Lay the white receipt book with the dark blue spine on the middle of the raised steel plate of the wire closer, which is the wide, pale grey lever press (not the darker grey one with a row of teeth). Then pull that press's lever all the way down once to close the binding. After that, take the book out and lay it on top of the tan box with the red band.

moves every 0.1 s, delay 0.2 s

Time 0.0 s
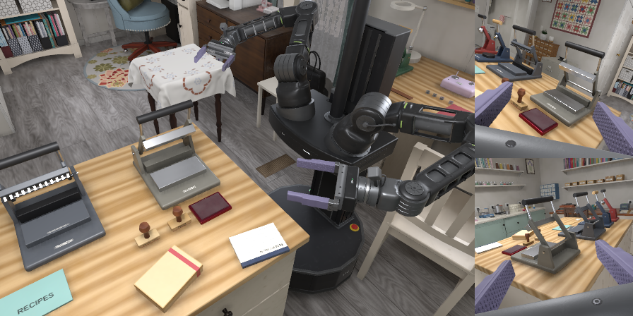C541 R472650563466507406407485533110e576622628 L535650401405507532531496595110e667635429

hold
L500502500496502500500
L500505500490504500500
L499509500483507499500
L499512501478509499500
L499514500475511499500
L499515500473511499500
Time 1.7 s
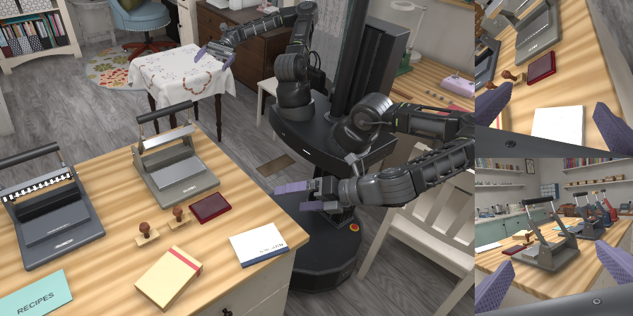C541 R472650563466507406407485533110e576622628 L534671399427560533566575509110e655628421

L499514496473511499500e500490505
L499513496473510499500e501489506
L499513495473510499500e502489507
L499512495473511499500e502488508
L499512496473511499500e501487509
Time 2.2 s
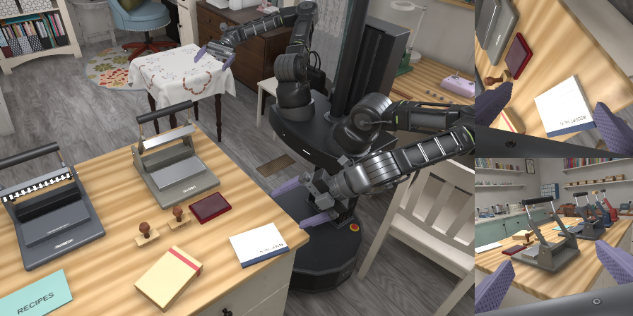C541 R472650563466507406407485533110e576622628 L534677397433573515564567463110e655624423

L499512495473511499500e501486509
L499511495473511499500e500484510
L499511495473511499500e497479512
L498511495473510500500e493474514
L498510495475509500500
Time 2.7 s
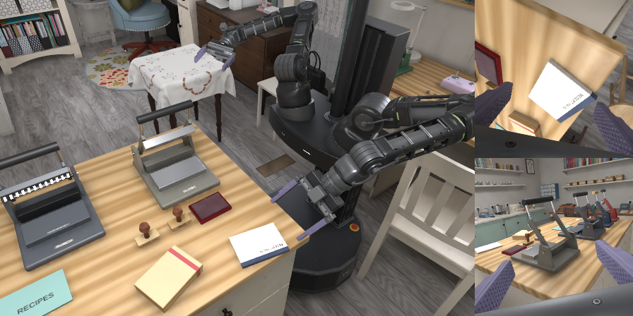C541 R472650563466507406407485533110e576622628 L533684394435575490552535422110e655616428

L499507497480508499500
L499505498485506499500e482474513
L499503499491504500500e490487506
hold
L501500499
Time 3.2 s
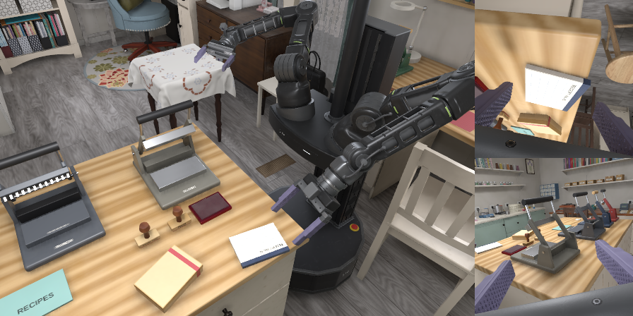C541 R472650563466507406407485533110e576622628 L532689393433569472539501408110e648601435

hold
hold
L496504498
L489511495
L486515494
L488514495
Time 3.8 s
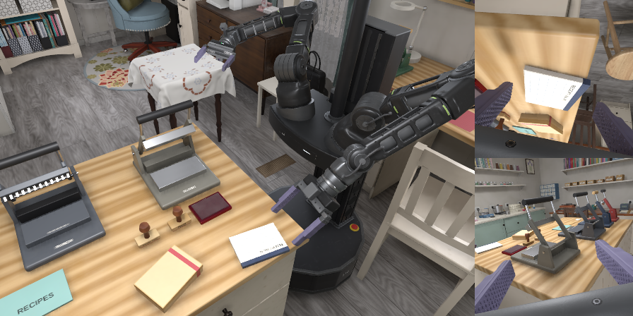C541 R472650563466507406407485533110e576622628 L532689392433568472538500408110e646600435

L492512496
L494511497
L496508499
L499504500
hold
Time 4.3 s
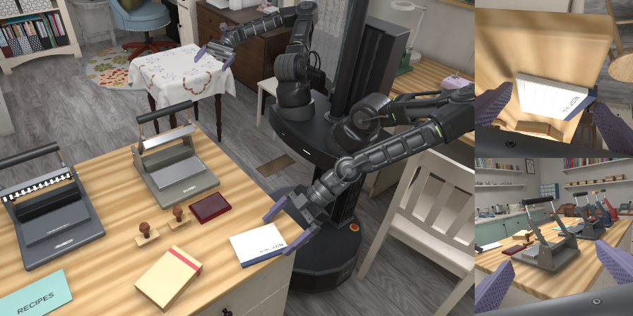C541 R472650563466507406407485533110e576622628 L526697390432568472538500408110e645612423

L501499500500500500460
L500499500500500500460
L500500500500501500460
hold
L500500500500500500460
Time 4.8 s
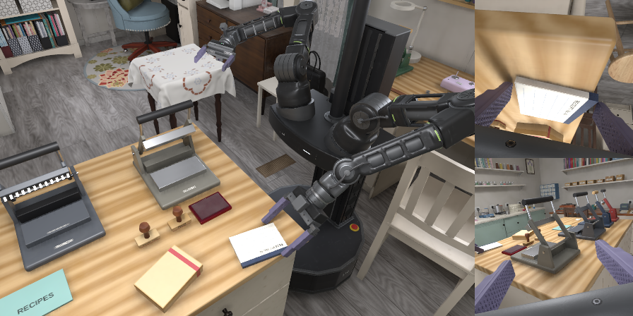C541 R472650563466507406407485533110e576622628 L525698390433568472538500408108e645613422

L500500500500499500490
L500500500500500500490
L500500500500500500490
hold
hold
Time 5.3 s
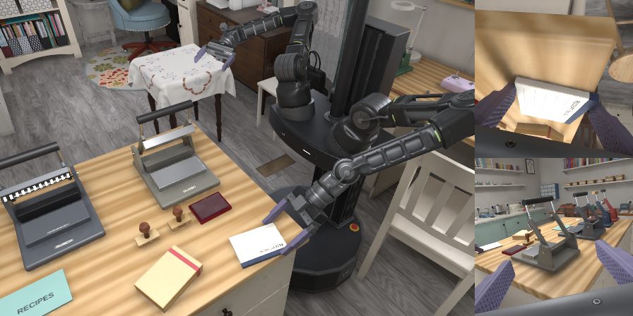C541 R472650563466507406407485533110e576622628 L525698390432568472538500407099e645613422

hold
hold
L500488500e493480511
L499475500e487462523
L495464505e483456531
L489459511500499500500
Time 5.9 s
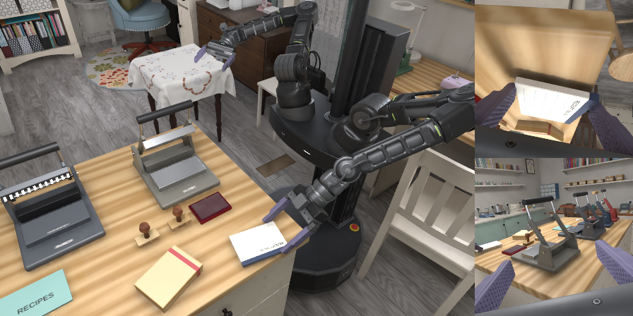C541 R472650563466507406407485533110e576622628 L525694390433568472538500408099e644610424

L481462519500498500500
L475469526500497501500
L470479532500497501500
L467488535500497500500
L467493534500497500500
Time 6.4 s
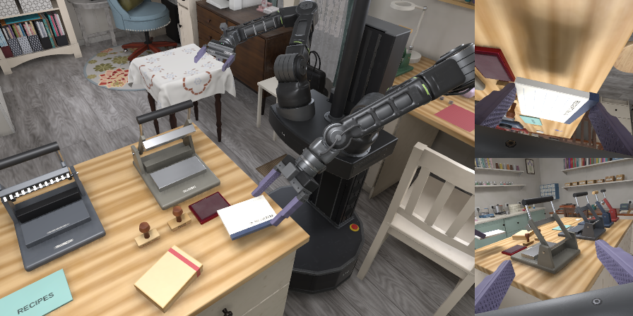C541 R472650563466507406407485533110e576622628 L516676400434568469542500409099e636592438

L469496531500496501500e446471552
L469498532500496501500e448480554
L468501535500496500500e454490548
L467501536500497500500e460497542
L467502536500497500500e464501537
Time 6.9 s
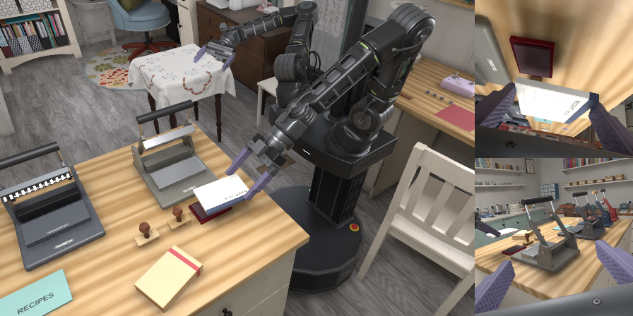C541 R472650563466507406407485533110e576622628 L498673418436568465548500412099e608577462

L468505534501497501500
L471509531501497501500
L477510524500497501500
L485509516
L492505509500500500500
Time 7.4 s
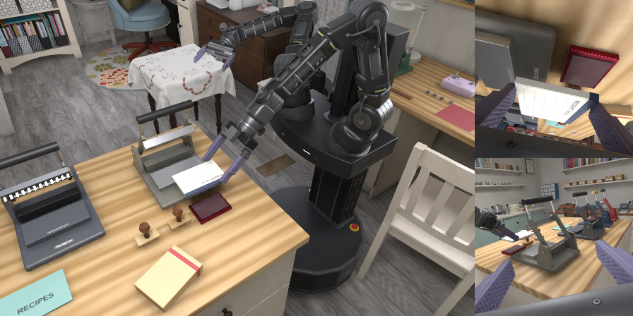C541 R472650563466507406407485533110e577622628 L480677437439568461554500416099e587578482

hold
hold
hold
hold
hold
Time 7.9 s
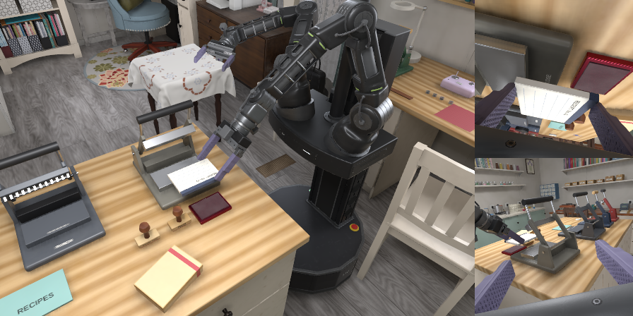C541 R472650563466507406407485533110e577622628 L477679441439568460555500416099e582580486

hold
L501499498
hold
L501499499
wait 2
L492502507
L482506515
L474509521
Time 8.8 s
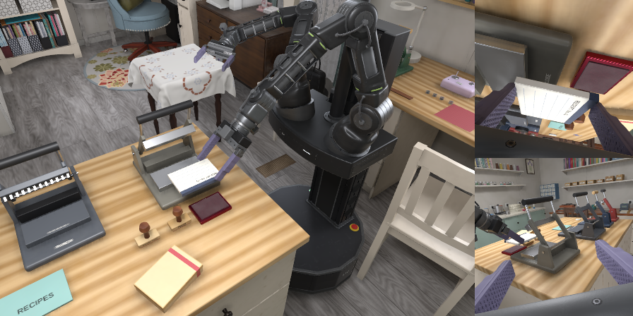C541 R472650563466507406407485533110e576622628 L477679440439568460555500416099e582580486

L471510525
L476510524
R501499499 L483509519
L491508512
L497508505500501501511
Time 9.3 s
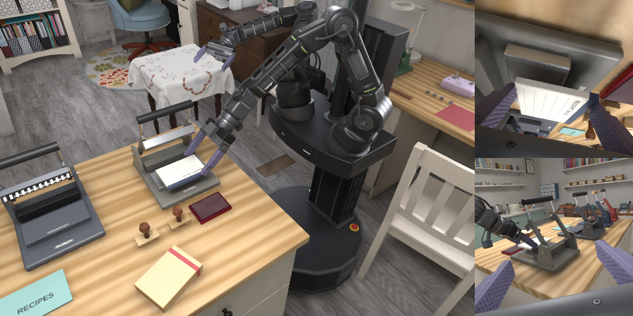C541 R472650563466507406407485533110e577622628 L464684452440569460555499417099e571586491

L500505501
L501501500500500500500
hold
hold
hold
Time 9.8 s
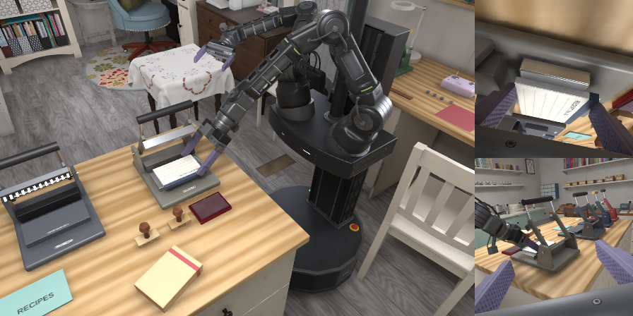C541 R472650563466507406407485533110e576622628 L462688455439568460555500416099e568589495

hold
hold
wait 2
L508493503
L515484508
L522475512
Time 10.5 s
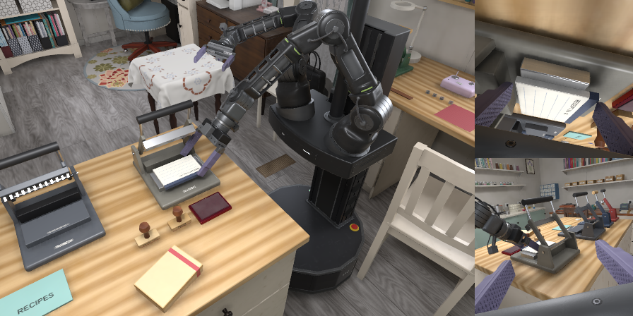C541 R472650563466507406407485533110e576622628 L462688455439568460555500416110e568589495

L526470514500500500460
L524464515499500499460
L517459516498500497460
L506457514497499496500
L496455512496499495500
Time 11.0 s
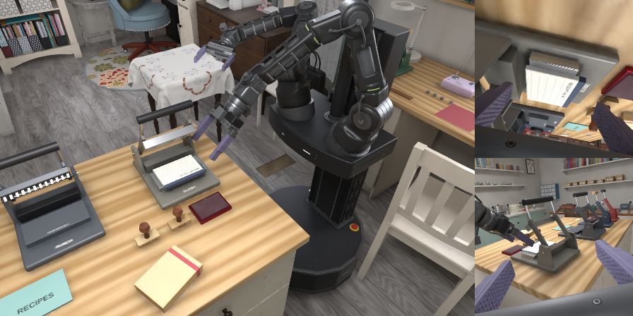C541 R472650563466507406407485533110e576622628 L473671463439568460554499416110e587578486

L490455510495500494460
L486457506495500495462
L476467495497499497500
L467478483
L464486477499500499500
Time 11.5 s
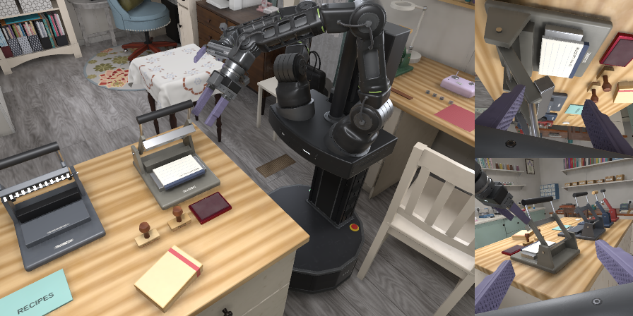C541 R472650563466507406407485533110e576622628 L470649469445570454554488417074e587578484

L466491477
L474494482
L483495487
L492497493
hold
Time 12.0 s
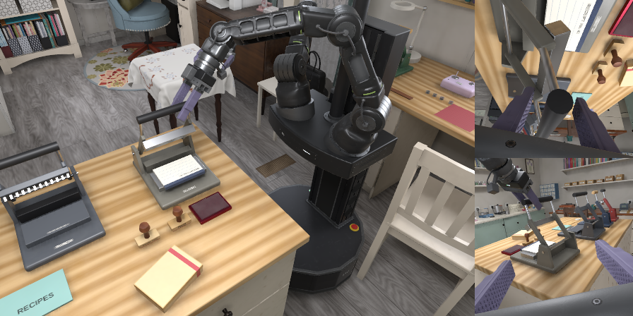C541 R472650563466507406407485533110e576622628 L452642458447571453554485417054e571585483

hold
L501499500500500501460
L501499499500500501460
L501499499500500500460
hold
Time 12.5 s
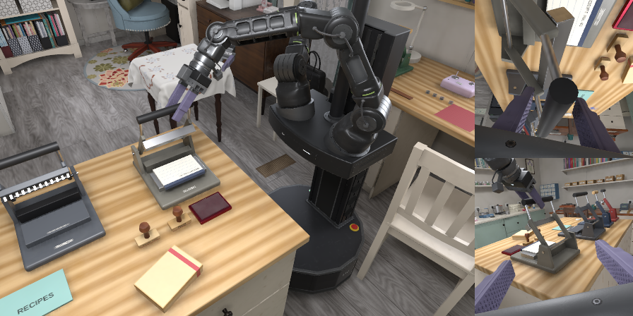C541 R472650563466507406407485533110e576622628 L451642458447570453554486417054e571585483

L501500500500500500460
L501500499500500500460
L501499499500500500466
hold
hold
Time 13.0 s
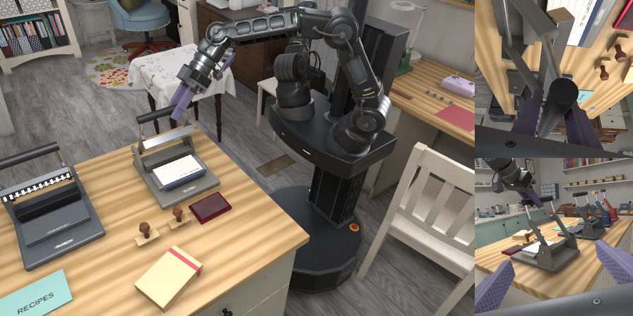C541 R472650563466507406407485533110e576622628 L451641458447570453554486417026e571585483

hold
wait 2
L504503495504500503500
L507507490507500505500
L510512485511500507500
L512515482514500509500
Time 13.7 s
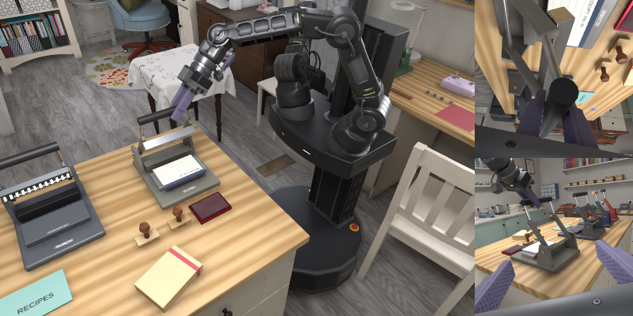C541 R472650563466507406407485533110e576622628 L451642456445570456554490417024e572584482

L513519481515500509500
L512521482515500509500
L511523483515500509500
L510524484515500508500
L509526486515500508500
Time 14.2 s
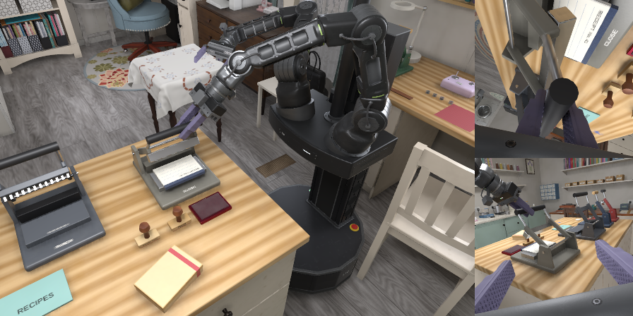C541 R472650563466507406407485533110e576622628 L457652447431568475553524418024e584580470

L508527487515500509500
L507527489514500508500
L506525491512500507500
L504522493510500506500
L503520495508500505500
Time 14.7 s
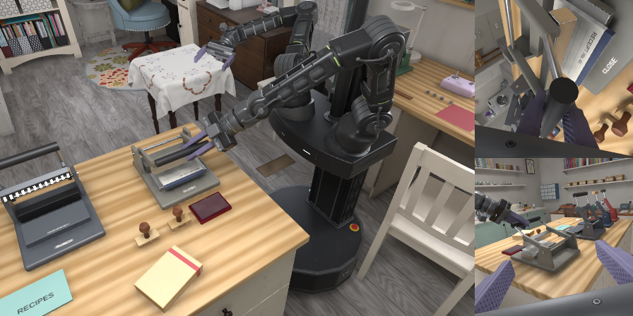C541 R472650563466507406407485533110e576622628 L462667441418557496544559432024e589583450

L502516496506500504500
L502513497505500503500
L501510498503500502500
L501507499502500501500
L501506499
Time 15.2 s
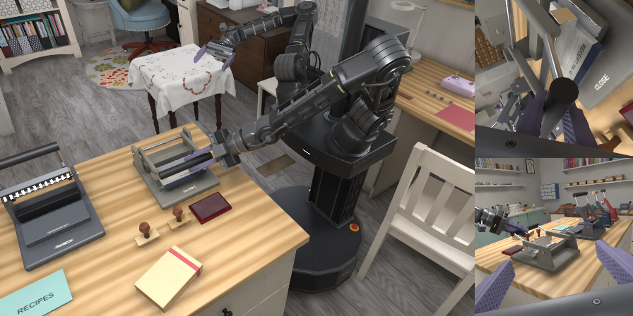C541 R472650563466507406407485533110e576622628 L463674439413550503538571441024e589588440

hold
hold
L501500499497500497500
L500493500493500495500
L499485502489500492500
L497480504486500491500
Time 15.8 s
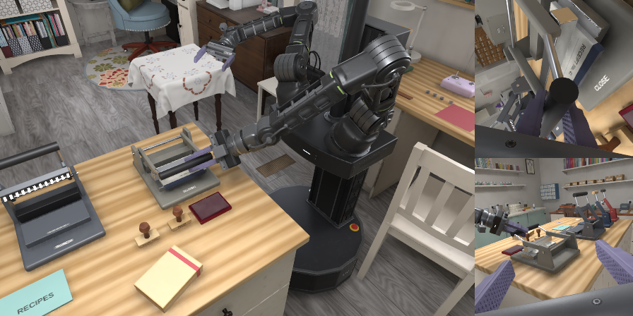C541 R472650563466507406407485533110e576622628 L463673439414550503539570440024e589588440

L496478506486501491500
L495477508486501491500
L494477509486501491500
L492477511486501491500e493497529
L491477513486501491500e490500524
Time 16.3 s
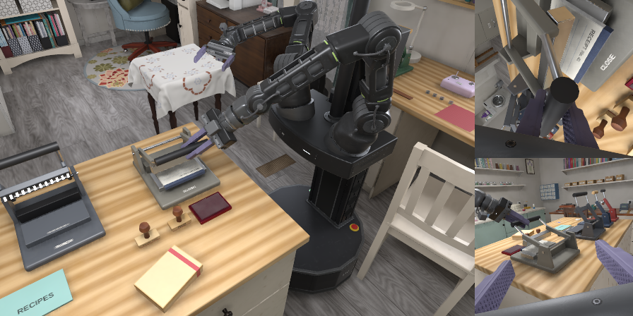C541 R472650563466507406407485533110e576622628 L461662442423563489549546426024e588580460

L490477515485501491500e487502524
L489478516485501491500
L489480517485501491500
L489483517486501492500
L490486515488501493500
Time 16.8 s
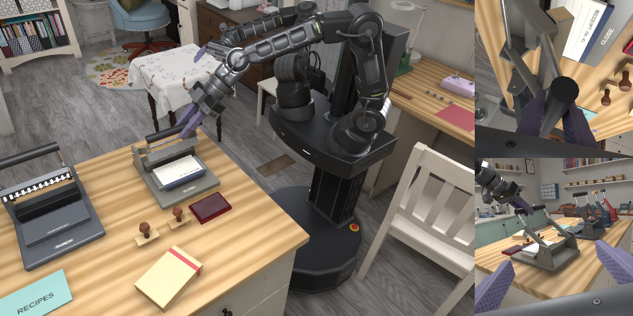C541 R472650563466507406407485533110e576622628 L456648450438571467555510417024e579581478

L492490512491501495500
L494493509494501497500
L496496506496501499520
L498498503498501500500
hold
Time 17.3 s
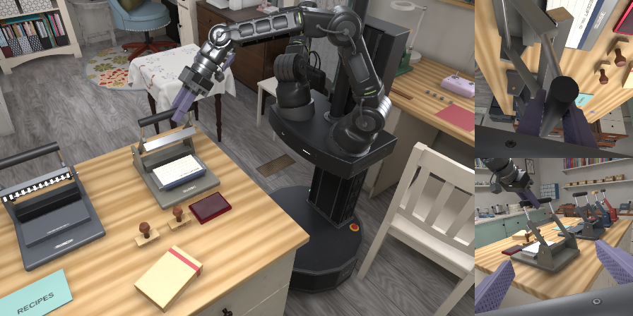C541 R472650563466507406407485533110e576622628 L452642456446571455555489417024e572585485

hold
hold
hold
L501497500
L501498500
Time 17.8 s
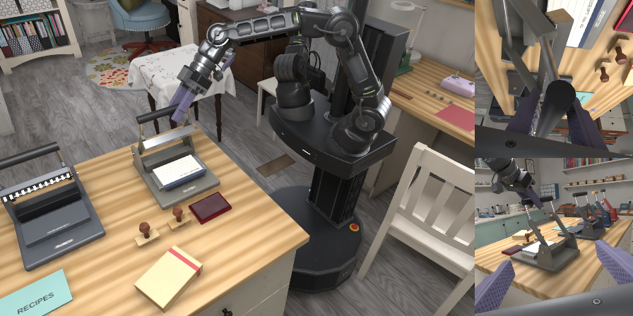C541 R472650563466507406407485533110e576622628 L451642457446571454554487417044e572585486

hold
hold
L509501505500500500526
L519503512
L528504518
